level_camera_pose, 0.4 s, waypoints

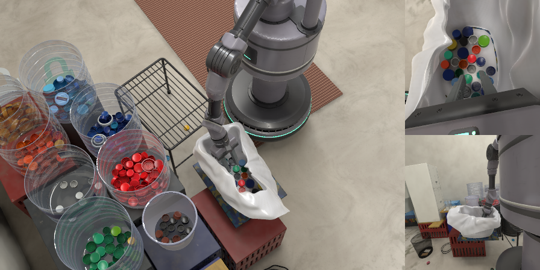R 35 1840 811, 27 91 -31, -76 1 -65, 36. Camera 2199, -4 89 46, 100 5 0
R509960453527591469424501435036

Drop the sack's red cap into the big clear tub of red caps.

R514968445528590468424500435036
